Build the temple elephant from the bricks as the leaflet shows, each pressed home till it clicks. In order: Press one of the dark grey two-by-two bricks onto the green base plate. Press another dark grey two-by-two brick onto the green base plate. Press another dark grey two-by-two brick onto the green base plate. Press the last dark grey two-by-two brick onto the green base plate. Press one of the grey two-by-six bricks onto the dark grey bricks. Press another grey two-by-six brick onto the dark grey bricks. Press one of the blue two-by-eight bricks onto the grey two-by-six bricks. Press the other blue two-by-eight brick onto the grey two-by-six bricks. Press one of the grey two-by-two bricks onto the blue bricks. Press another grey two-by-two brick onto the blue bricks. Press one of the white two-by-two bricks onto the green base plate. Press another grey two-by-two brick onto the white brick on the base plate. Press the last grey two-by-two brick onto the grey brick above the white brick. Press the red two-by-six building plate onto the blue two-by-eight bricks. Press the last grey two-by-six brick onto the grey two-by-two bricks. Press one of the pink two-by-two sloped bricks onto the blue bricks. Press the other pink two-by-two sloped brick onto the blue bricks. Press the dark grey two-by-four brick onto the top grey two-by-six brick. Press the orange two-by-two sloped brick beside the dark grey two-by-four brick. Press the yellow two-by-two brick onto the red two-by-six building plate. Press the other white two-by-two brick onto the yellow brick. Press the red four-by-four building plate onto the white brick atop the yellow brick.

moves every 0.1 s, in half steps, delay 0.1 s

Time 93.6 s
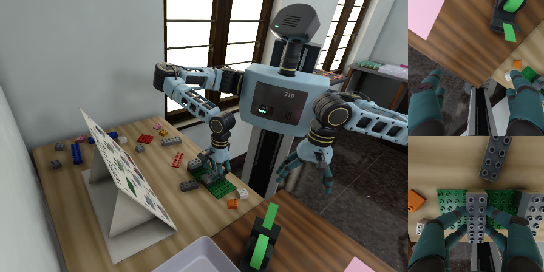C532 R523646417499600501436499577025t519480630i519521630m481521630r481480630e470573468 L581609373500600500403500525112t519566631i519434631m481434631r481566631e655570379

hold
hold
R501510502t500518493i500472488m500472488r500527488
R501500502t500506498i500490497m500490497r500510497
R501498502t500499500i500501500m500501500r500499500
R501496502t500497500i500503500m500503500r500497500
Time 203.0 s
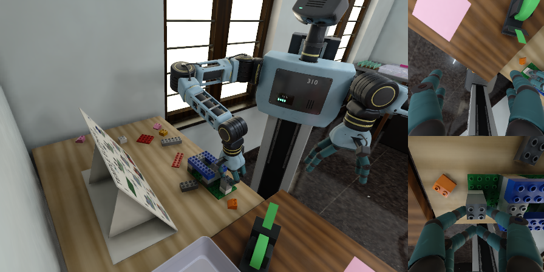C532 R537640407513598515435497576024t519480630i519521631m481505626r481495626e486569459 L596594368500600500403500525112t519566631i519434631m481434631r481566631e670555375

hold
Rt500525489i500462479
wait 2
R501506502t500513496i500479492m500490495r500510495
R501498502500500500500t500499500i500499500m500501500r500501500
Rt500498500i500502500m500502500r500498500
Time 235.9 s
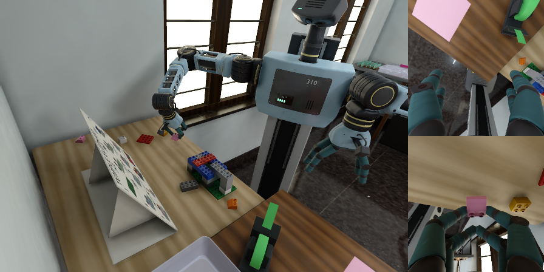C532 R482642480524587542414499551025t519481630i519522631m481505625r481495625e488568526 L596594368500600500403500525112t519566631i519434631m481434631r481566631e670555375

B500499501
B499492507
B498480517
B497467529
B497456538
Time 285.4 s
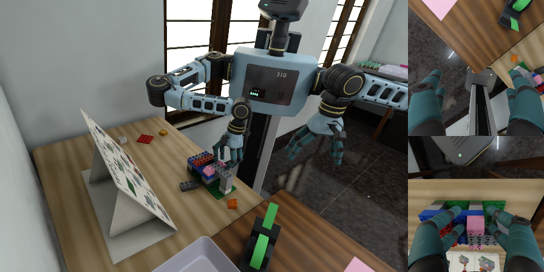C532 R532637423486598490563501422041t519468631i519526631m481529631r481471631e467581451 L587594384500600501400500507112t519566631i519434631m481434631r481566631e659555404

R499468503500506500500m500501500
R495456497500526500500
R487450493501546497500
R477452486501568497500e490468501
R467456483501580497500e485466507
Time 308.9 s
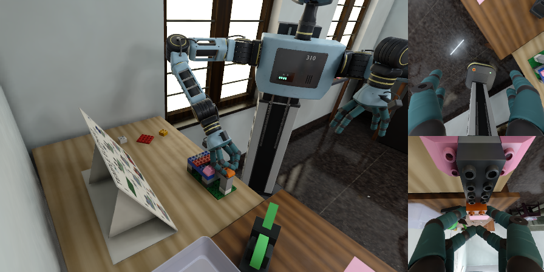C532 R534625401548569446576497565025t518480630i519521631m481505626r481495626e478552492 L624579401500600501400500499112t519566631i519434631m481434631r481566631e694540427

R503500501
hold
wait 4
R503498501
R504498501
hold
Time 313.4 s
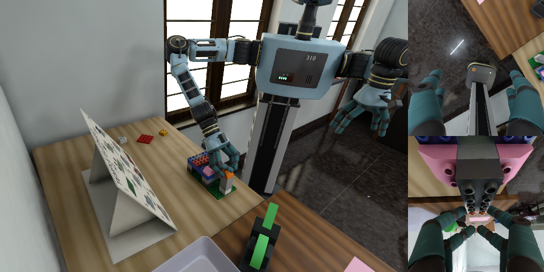C532 R533627402549569447576496565037t518474630i519527631m481512627r481489627e478553493 L624579401500600501400500499112t519566631i519434631m481434631r481566631e694540427

R468460546504496505500m500511502r500489502
R446472574507494508500t500501500
R430486596510492512500i500499500
R418500612512490513500m500502500r500498500
R414508618515486514500
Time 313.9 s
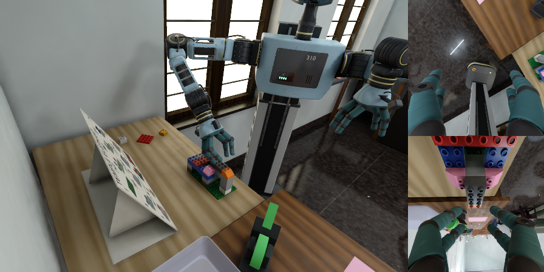C532 R525620413547573450575497567045t518469631i519531631m481529631r481471631e477553509 L624579401500600501400500499112t519566631i519434631m481434631r481566631e694540427

R410514621516484518500
R412518620519484519500
R410520621519484521500
R410522621519484521500
R410524621518484524500
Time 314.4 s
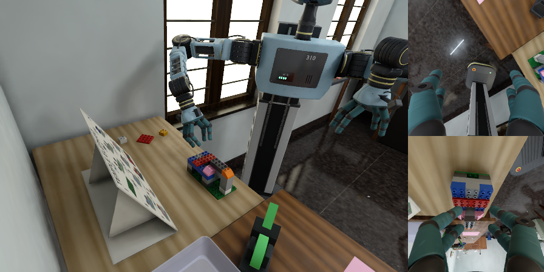C532 R508623437543582462568498573045t518470631i519531631m481530631r481470631e482557533 L624579401500600501400500499112t519566631i519434631m481434631r481566631e694540427

R412526620516484524500e536498566
R412526620516484524500e538502561
R412526620515484522500
R412528620515486522500
R412530620513486521500
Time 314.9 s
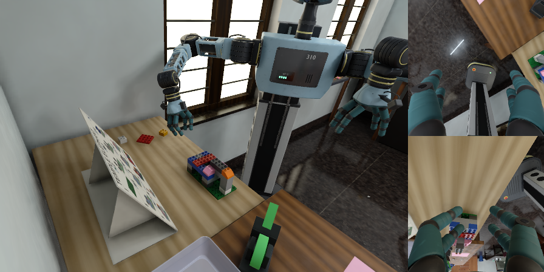C532 R486629466531593478559499581045t518470631i519531631m481530631r481470631e491557549 L624579401500600501400500499112t519566631i519434631m481434631r481566631e694540427

R414532618512488519500e530494536
R421534607509490516500
R437536585508492512500
R457538562505494509500
R475534535
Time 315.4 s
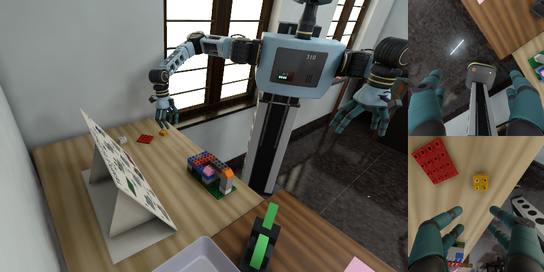C532 R469637490520597488552500585045t518470631i519531631m481530631r481470631e497556556 L624579401500600500400500499112t519566631i519434631m481434631r481566631e694540427

R490528516
R500516506
R501508504
hold
hold
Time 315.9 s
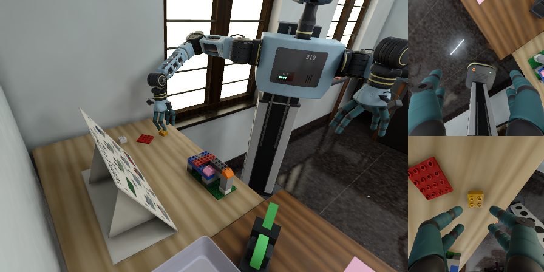C532 R465642494518598489551500586045t518470631i519531631m481530631r481470631e497556556 L624579401500600501400500499112t519566631i519434631m481434631r481566631e694540427

hold
R502510499501500502500t500501500i500499500m500499500
R501522497t500505499i500492499m500493499r500507499
R501532497t500501500i500499500m500499500r500501500e489514487
R502534499t500506499i500491499m500491499r500509499
R503528501t500499501i500501501m500502501r500499501
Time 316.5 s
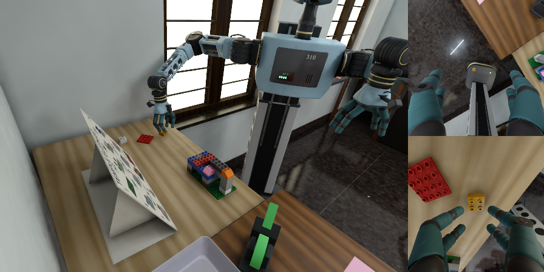C532 R465646494518598490551500586038t518473631i519527631m481527630r481473630e496556555 L624579401500600501400500499112t519566631i519434631m481434631r481566631e694540427

R503520501r500498501
hold
Rt500499500i500502500m500502500
R501500502
hold
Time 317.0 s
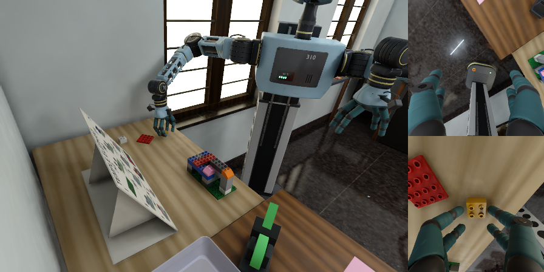C532 R465650494518598490551500586040t518472632i519528632m481528631r481472631e495558553 L624579401500600501400500499112t519566631i519434631m481434631r481566631e694540427

hold
Rt500507500i500493500m500494500r500506500
Rt500513500i500488500m500488500r500512500
Rt500513500i500488500m500488500r500512500
Rt500501500i500499500m500493500r500506500
Rm500495500r500505500
Rt500509497i500488496m500493498r500508497
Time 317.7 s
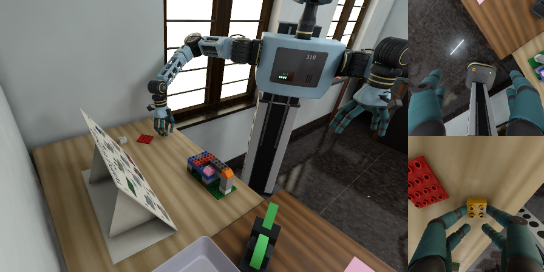C532 R465650494518598490551500586028t518479632i519523632m481517631r481483631e494558553 L624579401500600501400500499112t519566631i519434631m481434631r481566631e694540427

Rt500520492i500473489m500480490r500521490
Rt500528487i500462480m500470481r500531481
R503498501t500528486i500459477m500473482r500527482
Rt500526488m500478486r500522486
hold
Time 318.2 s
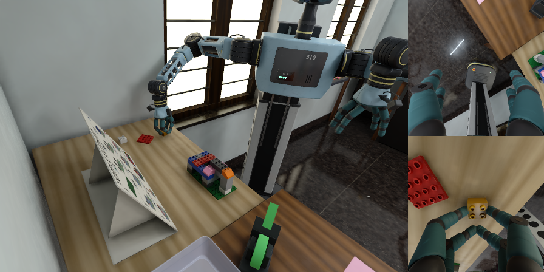C532 R465650494518598490551500586025t518482631i519523632m481505626r481495626e494558553 L624579401500600501400500499112t519566631i519434631m481434631r481566631e694540427

hold
R503480501
R504462499
R514452485500502500500
R528452464500504500500e500496500
R551454436502508499500e491496490
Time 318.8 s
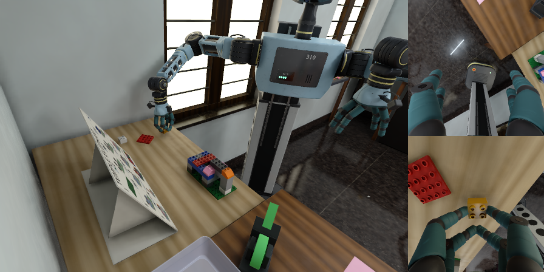C532 R466645493517598490551500586025t518482631i519523632m481506626r481496626e496556555 L624579401500600501400500499112t519566631i519434631m481434631r481566631e694540427

R568458411502512499500e480502477
R580460395502514499500
R584464389500516500500
R586466389499518498500
R588466386499520498500
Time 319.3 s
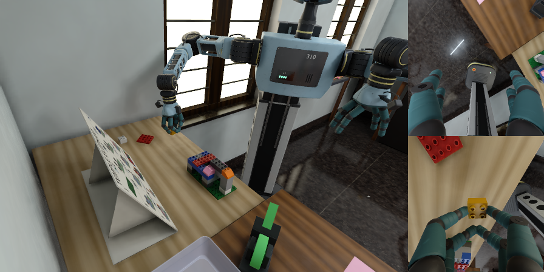C532 R479636474516598490558499581025t518482631i519523632m481506626r481496626e490556549 L624579401500600501400500499112t519566631i519434631m481434631r481566631e694540427

R590468386499522498500e452500408
R590470386501522497500e454498395
R588472386499520498500
R588472386499518498500
R586476389499516498500
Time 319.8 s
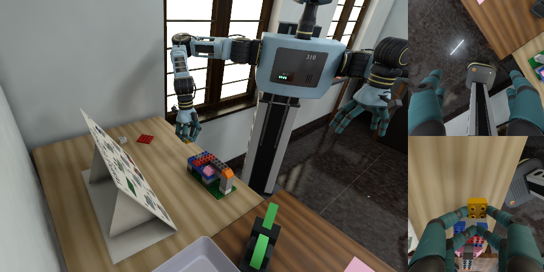C532 R498630448515598488570498571025t518482631i519523632m481506626r481496626e480555528 L624579401500600500400500499112t519566631i519434631m481434631r481566631e694540427

R582482394499514498500
R567496414499512498500
R550508438
R527516466
R510520486
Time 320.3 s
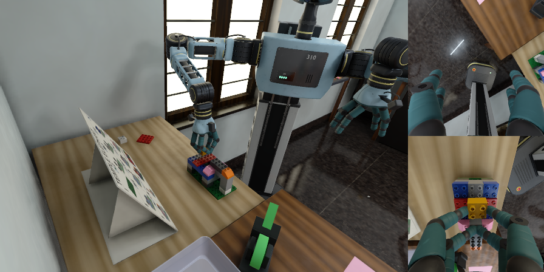C532 R514628427515598488577497564025t518482631i519523632m481506626r481496626e477552501 L624579401500600501400500499112t519566631i519434631m481434631r481566631e694540427

hold
R501508502
R501502502
hold
hold
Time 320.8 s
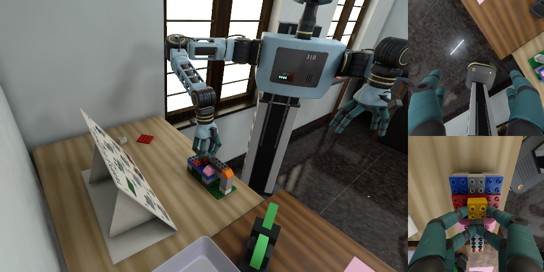C532 R515631425515598487577497564025t518482631i519523632m481506626r481496626e477552498 L624579401500600500400500499112t519566631i519434631m481434631r481566631e694540427

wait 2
R501502502500502500500
R501504502
R501504502500502500500
R501504502
R501504502
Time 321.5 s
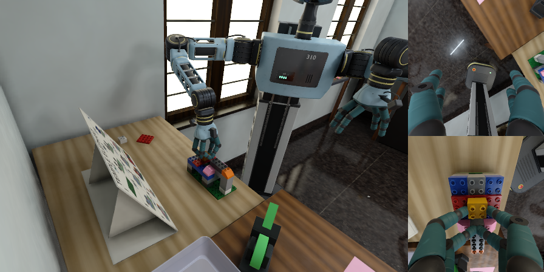C532 R515631425515598487578497563025t518482631i519523632m481506626r481496626e477552498 L624579401500600501400500499112t519566631i519434631m481434631r481566631e694540427

R501504502
hold
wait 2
R501504502
R501508502
R501510502
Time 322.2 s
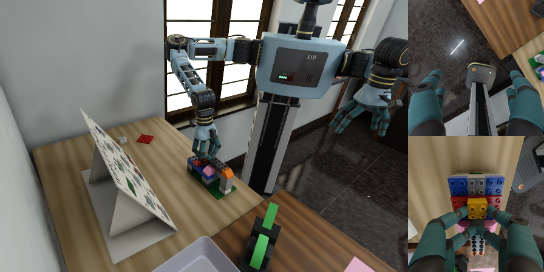C532 R515632425515598487578497563024t518482631i519523632m481506626r481496626e477553498 L624579401500600501400500499112t519566631i519434631m481434631r481566631e694540427

R501512502
R501516502
R501518502
Rt501525489i499459476
hold
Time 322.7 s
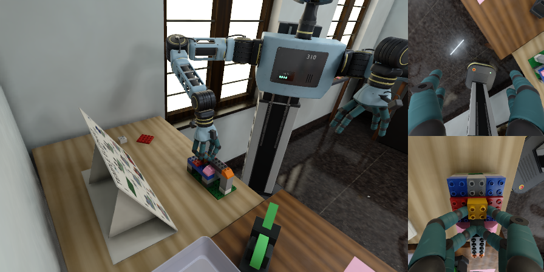C532 R515633425515598487578497563024t518482631i519523631m481506626r481496626e477553498 L624579401500600500400500499112t519566631i519434631m481434631r481566631e694540427

hold
R501506502t500519493i500467485m500483490r500517490
R501498502500502500500t500507498i500488497m500494497r500506497
Rt500499500i500501500m500501500r500499500
R501496502t500497500i500503500m500503500r500497500
R501482502t500495500i500504500m500505500r500495500
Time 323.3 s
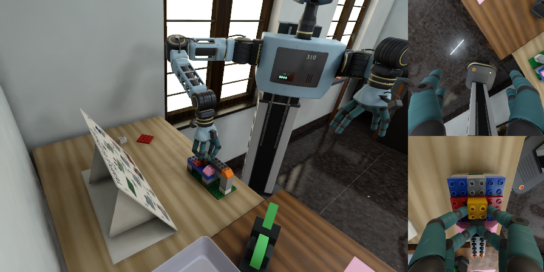C532 R515633425514598487578497562027t518481631i519524632m481507627r481494627e477553497 L624579401500600501400500499112t519566631i519434631m481434631r481566631e694540427

R499466504t500487500i500511499m500517503r500482503
R483456512498508501500t500490500i500509499m500519503r500480503
R459458522498514501500t500494500i500503499m500516503r500483503
R425470536500526500500t500499500i500498500m500510502r500489502
R398482549500536500500
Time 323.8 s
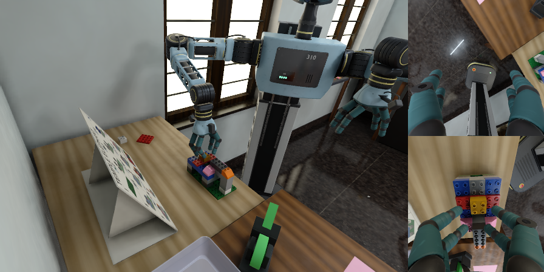C532 R513628426514598486580497560048t518469631i519534631m481522629r481478629e477552503 L624579401500600501400500499112t519566631i519434631m481434631r481566631e694540427

R380492557500546500500m500503501
R371502562501554502500e513512594
R367506563499562503500r500499500e516518585
R369512565499566503500m500501500
R369514565501568502500
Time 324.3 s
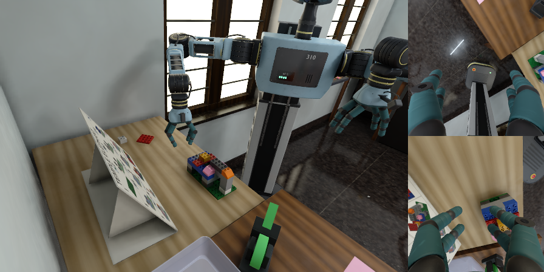C532 R486625438508598481596498528045t518469631i519531631m481530631r481470631e478554523 L624579401500600501400500499112t519566631i519434631m481434631r481566631e694540427

R369516565501570502500
R367518563501572504500
R367518563501572504500e509506522
R368518561499570504500e506508513
R368520561499568504500e500506500
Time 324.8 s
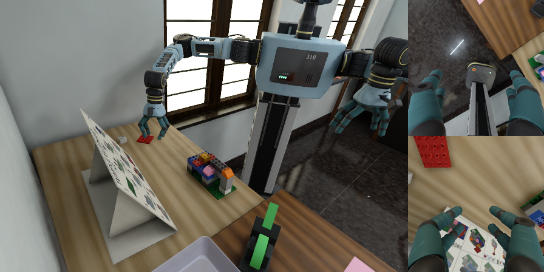C532 R459629451498598480598498480045t518469631i519531631m481530631r481470631e482556534 L624579401500600501400500499112t519566631i519434631m481434631r481566631e694540427

R369522563501564504500e497502490
R371524562501558504500
R375524556501552504500
R384526551501544504500
R410528541501532504500
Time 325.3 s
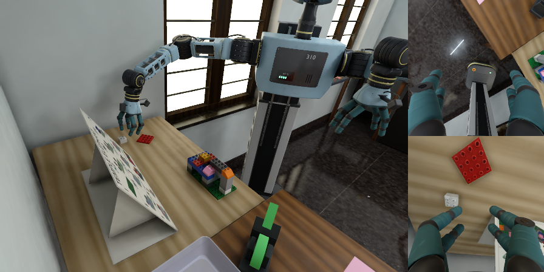C532 R428634466488598484575499434045t518469631i519531631m481530631r481470631e481557531 L624579401500600500400500499112t519566631i519434631m481434631r481566631e694540427

R438530528501520504500
R467528515
R485524507
R497514503
R501506502
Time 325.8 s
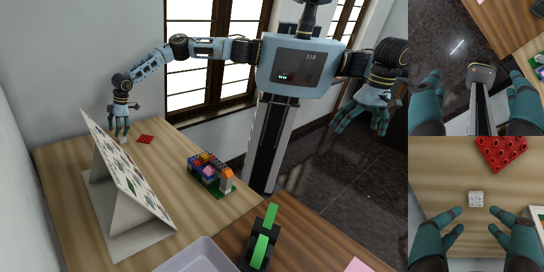C532 R414641473485598487564500423045t518469631i519531631m481530631r481470631e478556523 L624579401500600500400500499112t519566631i519434631m481434631r481566631e694540427

hold
hold
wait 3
R504498499
hold
hold
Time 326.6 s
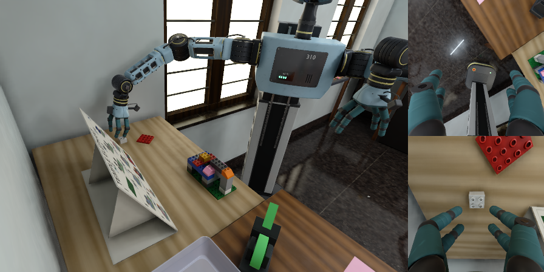C532 R414642472484598487564500423045t518469631i519531631m481530631r481470631e478556522 L624579401500600501400500499112t519566631i519434631m481434631r481566631e694540427

hold
R502510499i500499500m500499500r500501500
R502524499t500505500i500492499m500492499r500508499
R502534499t500501500i500499500m500499500r500501500
R500538500498502501500t500507499i500489498m500489498r500511498
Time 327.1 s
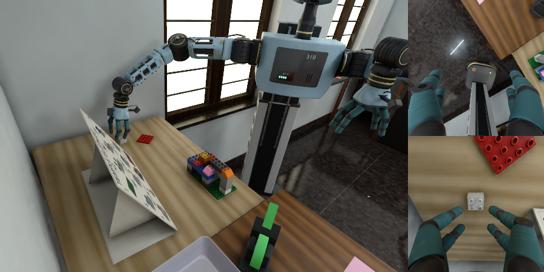C532 R414645472484598487564500423040t518471631i519528631m481527631r481473631e478555520 L624579401500600500400500499112t519566631i519434631m481434631r481566631e694540427

R501532502t500499500i500501500m500502500r500498500
R501522502t500499500
Ri500505501r500495501
R503502501
hold
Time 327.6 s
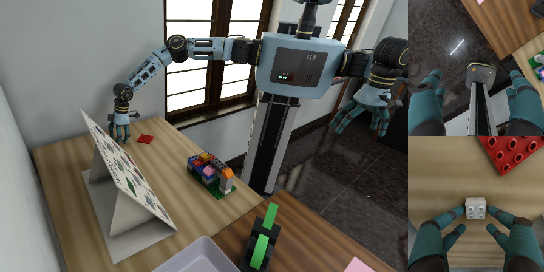C532 R414651472484598486564500423039t518472631i519527631m481527631r481473631e477556515 L624579401500600501400500499112t519566631i519434631m481434631r481566631e694540427

hold
Rt500505500i500494500m500495500r500506500
Rt500511500i500488500m500489500r500512500
Rt500511500i500488500m500489500r500512500
Rt500505500i500495500m500495500r500505500
Rt500507497i500486494m500489496r500511495
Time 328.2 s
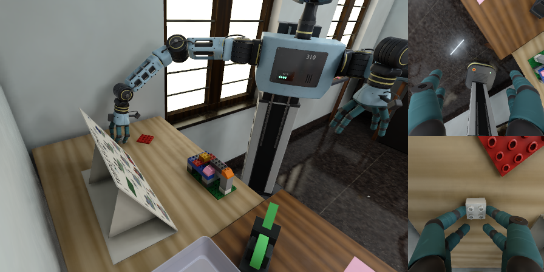C532 R414651472484598486564500423028t518478631i519522632m481520631r481481631e477556515 L624579401500600501400500499112t519566631i519434631m481434631r481566631e694540427

Rt500517492i500472486m500478489r500523488
Rt500523489i500463479m500470482r500530482
Ri500465481m500478487r500522487
Rt500525489i500462479m500480488r500519488
Rr500519489
hold
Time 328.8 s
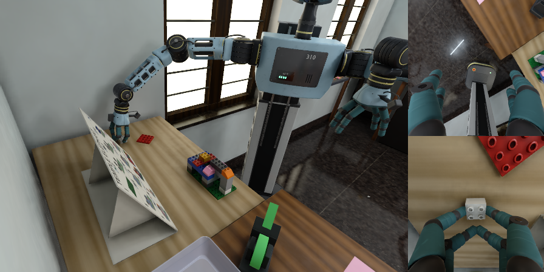C532 R414651472484598486564500423025t518479630i519520631m481506625r481496625e477556515 L624579401500600501400500499112t519566631i519434631m481434631r481566631e694540427

hold
R504480501
R506462500500498500500
R521452493500494500500
R541452485500488500500
R573456471500476500500
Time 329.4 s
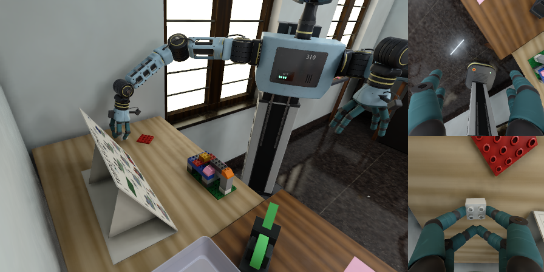C532 R415646471484598486565500424025t518479630i519520631m481506626r481496625e478555520 L624579401500600501400500499112t519566631i519434631m481434631r481566631e694540427

R598458458500466500500
R618460450500456500500
R630462446499446498500
R636464444499440498500
R637466444499434498500
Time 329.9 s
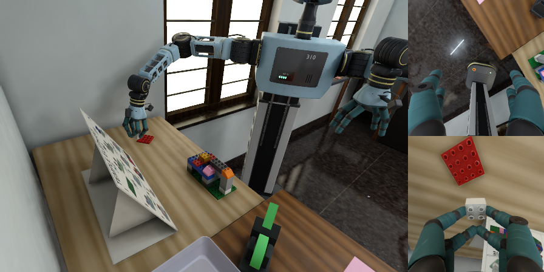C532 R439637460488598482585501447025t518479630i519520631m481506626r481496625e481555531 L624579401500600501400500499112t519566631i519434631m481434631r481566631e694540427

R637468442499430498500
R637470442501428496500
R639470441501428496500e492502475
R639472441501426496500e489504464
R639472441501428497500
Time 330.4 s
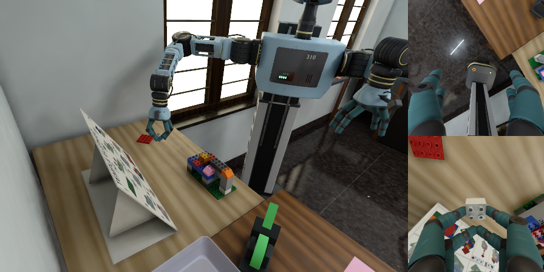C532 R465630448498598480600500491025t518479630i519520631m481506626r481496625e481554531 L624579401500600501400500499112t519566631i519434631m481434631r481566631e694540427

R639472443501430497500
R641474443499434498500
R639476443499438496500
R634480445501446496500
R626484447501456497500
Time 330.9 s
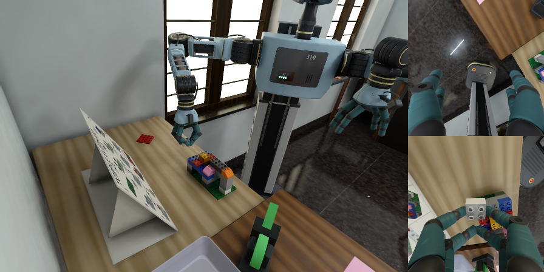C532 R495625435508598482591500541025t518479630i519520631m481506626r481496625e477553518 L624579401500600500400500499112t519566631i519434631m481434631r481566631e694540427

R602496459501468497500
R576506469499478498500
R545516484499488498500
R521520493
R506516500
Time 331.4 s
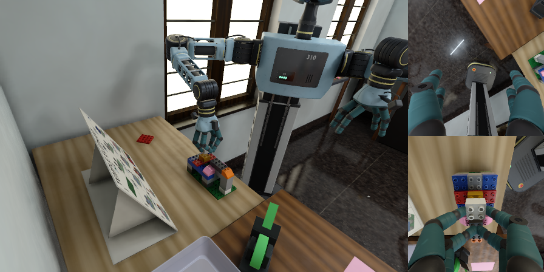C532 R515624425513598485579499562025t518479630i519520631m481506626r481496625e477553502 L624579401500600501400500499112t519566631i519434631m481434631r481566631e694540427

hold
hold
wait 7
R499500503
hold
hold
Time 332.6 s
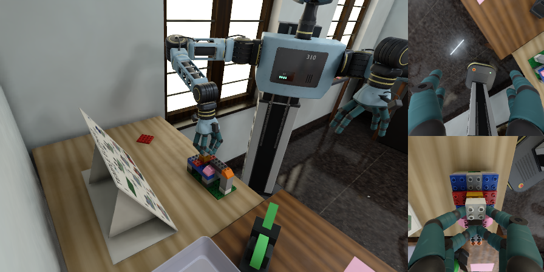C532 R515627425514598485578498562025t518479630i519520631m481506626r481496625e477553501 L624579401500600501400500499112t519566631i519434631m481434631r481566631e694540427

hold
hold
R503498501
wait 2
R503500501
R502502499498500501500
R500504500
R501504502
R501504502e499496496
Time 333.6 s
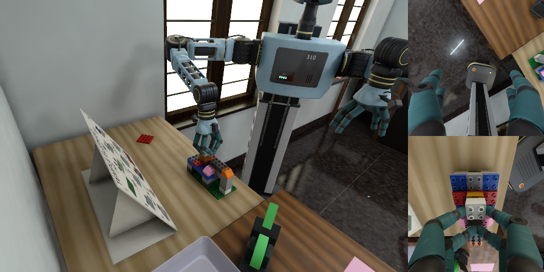C532 R515627425514598485578499562025t518479630i519520631m481506626r481496625e477553501 L624579401500600501400500499112t519566631i519434631m481434631r481566631e694540427

R503504501e500494494
hold
hold
R501500502
hold
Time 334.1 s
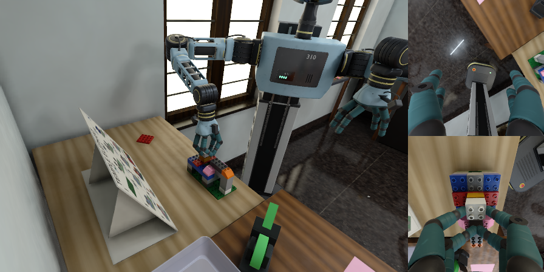C532 R515628425514598485578499562025t518479630i519520631m481506626r481496625e477552500 L624579401500600501400500499112t519566631i519434631m481434631r481566631e694540427

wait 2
R501502502
R501506502
R501510502
R501512502
R501514502
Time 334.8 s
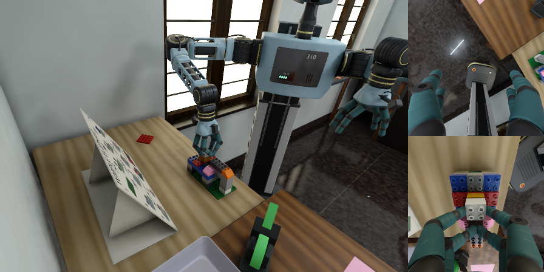C532 R515628425514598484578499562024t518480630i519520631m481506626r481496625e477553500 L624579401500600500400500499112t519566631i519434631m481434631r481566631e694540427

R501516502
hold
hold
hold
R501504502t500519493i499470485m500485491r500515491
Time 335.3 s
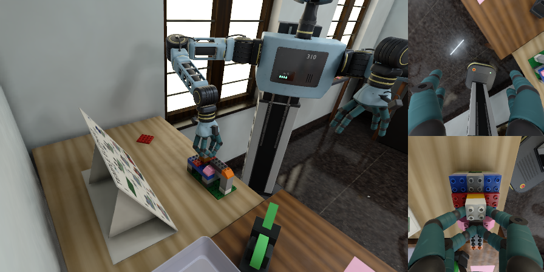C532 R515629425513598485578499562024t518480630i519520631m481506626r481496625e477553500 L624579401500600500400500499112t519566631i519434631m481434631r481566631e694540427

R503498501t500506498i500489496m500495497r500505497
R503496501t500499500i500501500m500501500r500499500
Rt500497500i500503500m500503500r500497500
R503488503498500501500t500496500i500505500m500504500r500495500
R503480503t500489500i500510500m500516503r500482503
R501474502t500490501i500508500m500518504r500480504
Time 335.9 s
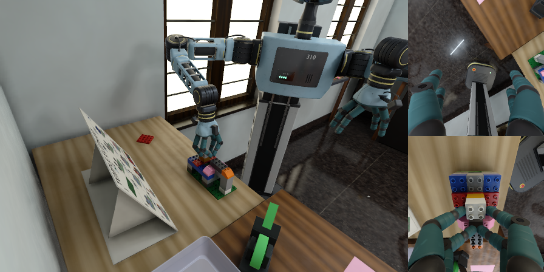C532 R516629425513598485578499562032t518476630i519524631m481509626r481493626e477553500 L624579401500600501400500499112t519566631i519434631m481434631r481566631e694540427

R501474502t500496501i500504500m500516504r500482504
R501482502m500510502
Rm500506501r500494501
Rr500497501
Rr500498501
